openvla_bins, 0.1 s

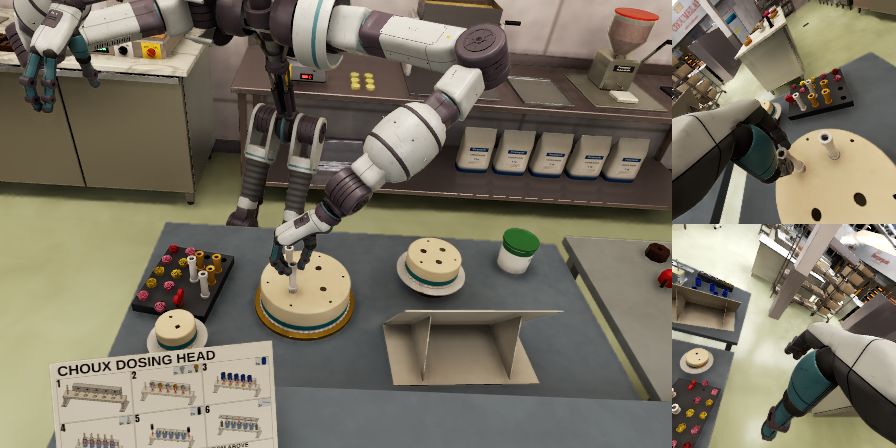R -568 -283 1063, -7 79 61, -35 55 -76, 119, tips 21 -14 152, 30 130 154, 6 130 155. L -106 100 1241, -8 79 61, 96 -10 25, 16, tips 21 -40 154, 30 -78 155, 6 -75 154. Base. Camera 1021, 8 -79 -61

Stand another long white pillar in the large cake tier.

128 128 128 128 128 128 255 128 128 128 128 128 128 128 128 128 128 128 128 128 128 128 38 128 129 128 128 127 128 128 127 128 128 128 128
